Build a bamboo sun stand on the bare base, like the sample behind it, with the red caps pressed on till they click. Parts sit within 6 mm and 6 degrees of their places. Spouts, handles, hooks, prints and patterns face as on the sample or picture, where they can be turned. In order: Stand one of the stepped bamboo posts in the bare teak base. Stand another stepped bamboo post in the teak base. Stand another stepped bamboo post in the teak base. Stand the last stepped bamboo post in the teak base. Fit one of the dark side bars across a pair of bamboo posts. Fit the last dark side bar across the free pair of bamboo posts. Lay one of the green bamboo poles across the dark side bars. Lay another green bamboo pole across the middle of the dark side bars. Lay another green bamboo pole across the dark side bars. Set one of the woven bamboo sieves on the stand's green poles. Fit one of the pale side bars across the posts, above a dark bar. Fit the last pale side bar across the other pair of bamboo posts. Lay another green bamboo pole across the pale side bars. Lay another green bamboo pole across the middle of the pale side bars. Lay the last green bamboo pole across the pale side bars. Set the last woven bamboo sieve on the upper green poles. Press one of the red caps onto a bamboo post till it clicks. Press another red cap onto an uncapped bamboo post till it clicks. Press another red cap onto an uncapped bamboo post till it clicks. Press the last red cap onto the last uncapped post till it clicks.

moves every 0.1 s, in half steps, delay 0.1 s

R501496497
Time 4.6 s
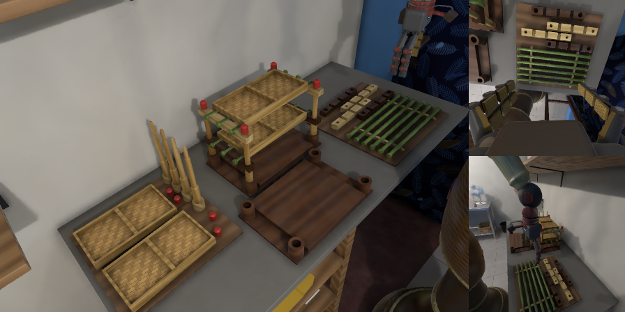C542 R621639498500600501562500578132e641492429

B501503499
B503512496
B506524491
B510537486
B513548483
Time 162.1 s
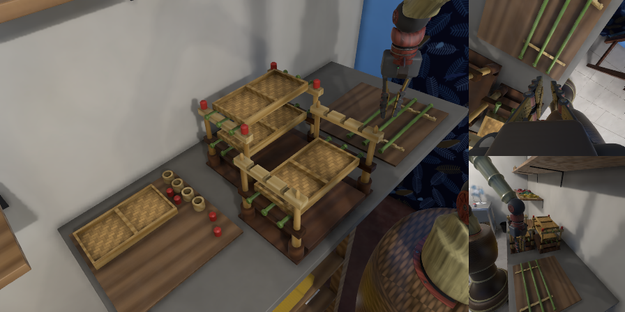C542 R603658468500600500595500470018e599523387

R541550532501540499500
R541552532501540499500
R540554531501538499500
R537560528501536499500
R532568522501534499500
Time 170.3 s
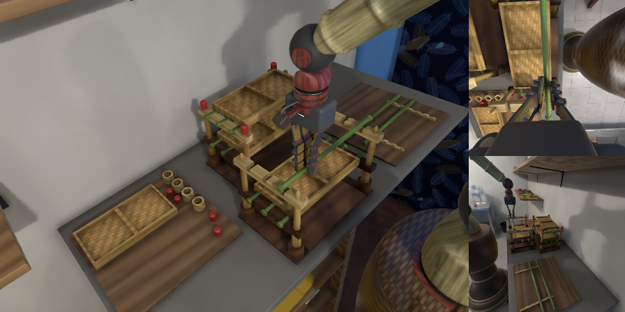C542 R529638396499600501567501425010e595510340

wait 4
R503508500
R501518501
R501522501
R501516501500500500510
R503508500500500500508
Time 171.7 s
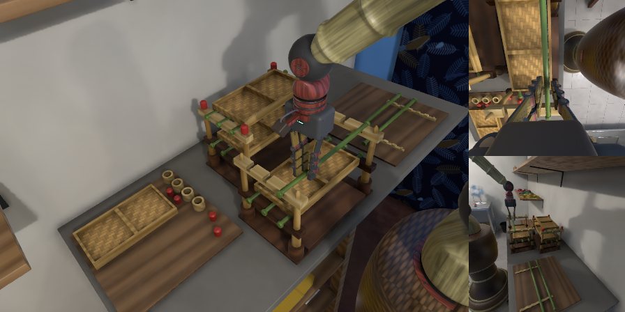C542 R529643396500600501567501425018e593511342

hold
R504480499500500500505
R504458499
R508434506
R517424515
R532428533
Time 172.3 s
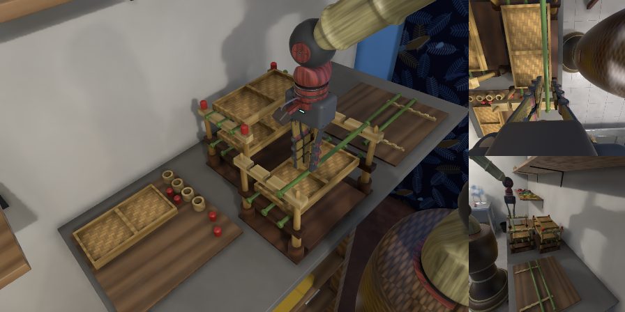C542 R530634397500600501567501425020e596510339

R547442552500500500495
R563466570
R571484581
R577498587
R578506589
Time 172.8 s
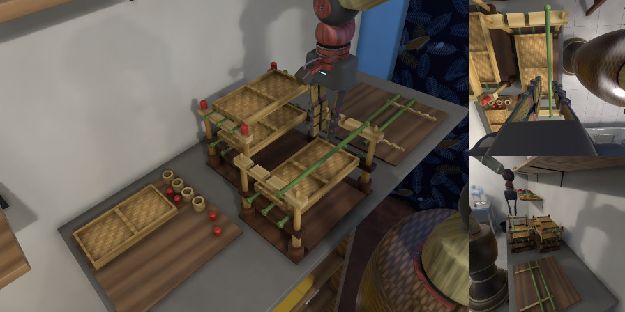C542 R543624412499600500567501425023e599509336

R580512587
R578518586
R577522584
R575526586
R575530586
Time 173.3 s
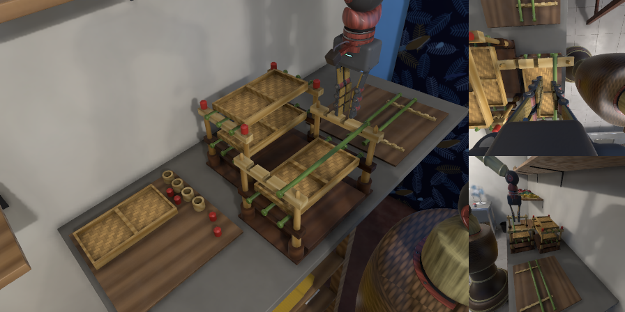C542 R561628433499600500567501425018e594509346

R574536584
R571542581
R568548578
R567552577501500499500
R566556575
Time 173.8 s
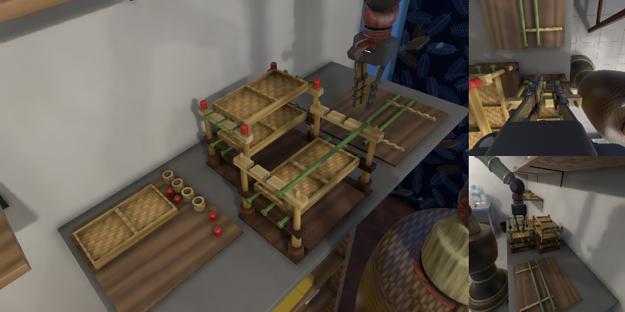C542 R579638454499600500567500425018e592513365

R563560575
R560564572
R559568571
R557570567
R556574565
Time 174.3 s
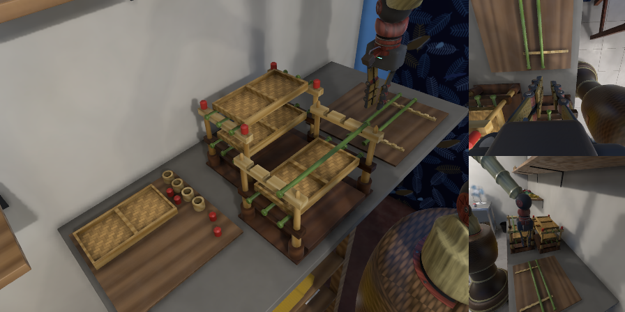C542 R594654473499600500566500425018e595522387

R553576562
R549580561503498500500
R546584555
R537588545
R527586532503500497500
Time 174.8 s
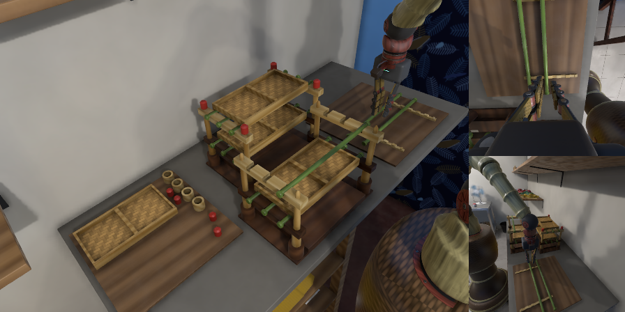C542 R607673489499600500567501426018e601536407

R514568515
R504546502
R499522496
R499506496
hold
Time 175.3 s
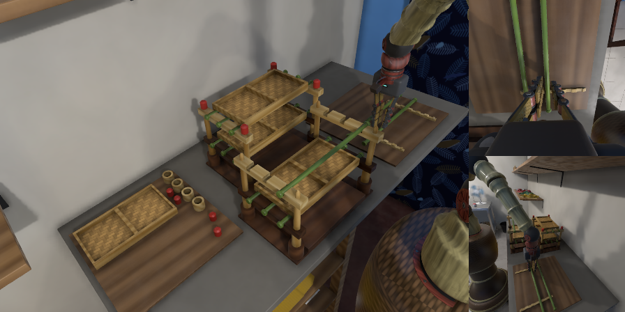C542 R609686492500600501567500426018e603545416

hold
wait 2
R499496496
hold
R499496496
hold
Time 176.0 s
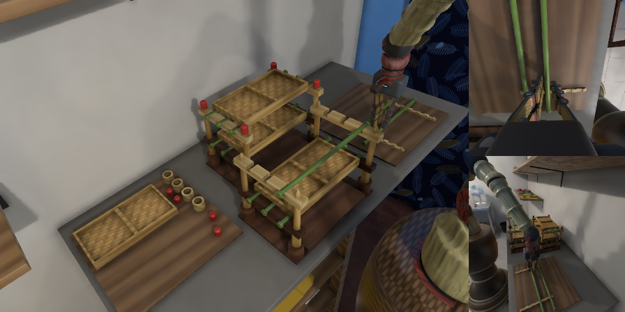C542 R609686492500600501567501426018e603545416

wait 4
R500508497
R499518496
R500524494
R500520497
R500518497
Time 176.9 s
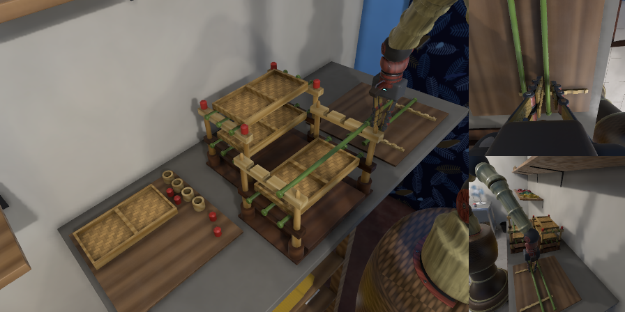C542 R609690492500600501567500426018e603547417

R500514497
R500506497
R500500497
hold
R500496497500500500482
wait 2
